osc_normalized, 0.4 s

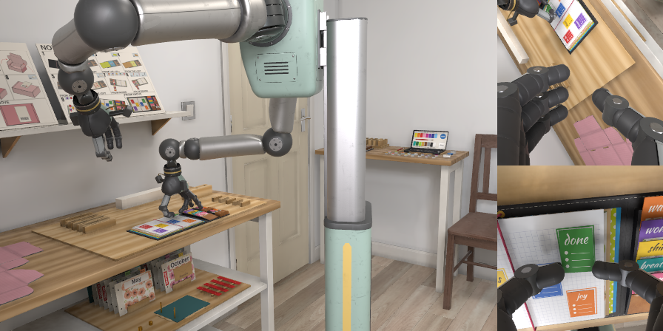R 473 -235 830, 0 -9 -100, -43 -90 9, 24, tips 0 -23 129, 23 93 137, 0 18 130, -23 93 136. L 490 154 1120, 7 -61 -79, -23 76 -60, 22, tips 0 21 145, 23 -19 146, 0 -19 146, -23 -19 147. Base. Camera -152 1266 1300, 23 -95 -19, -97 -23 -3

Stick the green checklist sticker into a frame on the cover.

[-0.008, -0.003, -0.035, 0.000, 0.000, 0.000, 0.62, 0.000, -0.013, 0.005, 0.000, 0.000, 0.000, 0.000, 0.021, 0.007, 0.000, 0.000, 0.000, 0.000, 0.000, 0.000, 0.000, 0.000, 0.000, 0.64, 0.000, 0.000, 0.000, 0.000, 0.000, 0.000, 0.000, 0.000, 0.000, 0.000, 0.000, 0.000, 0.000, 0.000, 0.000]
